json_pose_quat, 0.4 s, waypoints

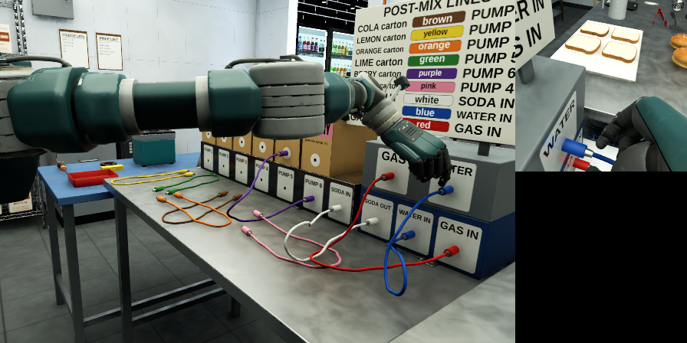R 723 -443 1019, 49 -10 -87, -19 -98 0, 10, tips 14 32 123, 15 69 125, 6 45 64, -10 42 57, -21 41 52. Base. Camera -49 -708 1195, 69 68 -23, 71 -71 3
{"arm": {"position": [0.723, -0.443, 1.019], "rotation": [0.026, 0.961, -0.093, 0.258], "gripper": 0.010, "thumb": [0.014, 0.032, 0.123], "index": [0.015, 0.069, 0.125], "middle": [0.006, 0.045, 0.064], "ring": [-0.010, 0.042, 0.057], "little": [-0.021, 0.041, 0.052]}, "base": [0.000, 0.000, 0.000]}

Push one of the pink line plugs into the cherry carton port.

{"arm": {"position": [0.676, -0.394, 1.025], "rotation": [-0.009, 0.962, 0.034, 0.272], "gripper": 0.012, "thumb": [0.015, 0.032, 0.124], "index": [0.016, 0.066, 0.125], "middle": [0.006, 0.043, 0.074], "ring": [-0.010, 0.040, 0.065], "little": [-0.021, 0.039, 0.059]}, "base": [0.000, 0.000, -0.001]}
